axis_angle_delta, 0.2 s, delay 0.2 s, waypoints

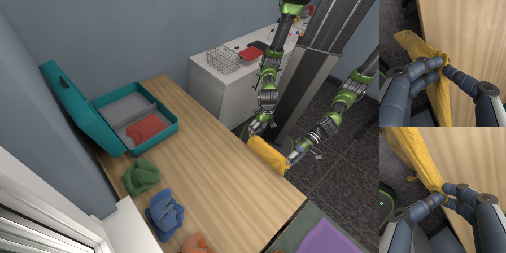R 476 -160 104, 41 -19 -89, 65 -63 43, 0, tips 0 -5 141, 12 8 144, -12 6 144. L 571 46 103, 41 -19 -89, 73 -52 44, 0, tips 0 7 142, 12 -8 144, -12 -9 144. Base. Camera 1232 -192 942, -58 -27 -77, -46 89 3

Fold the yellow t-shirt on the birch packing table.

right position: 6.3 -2.9 -3.3; rotation: 0.45 0.89 0.00 5.1; thumb: 0.0 2.3 -1.5; index: 0.0 -2.0 -1.0; middle: 0.0 -1.8 -1.0
left position: 6.3 -2.9 -3.2; rotation: 0.45 0.89 0.00 5.1; thumb: 0.0 -2.5 -1.6; index: 0.0 2.1 -1.1; middle: 0.0 2.0 -1.1
base: 0.0 0.0 0.0
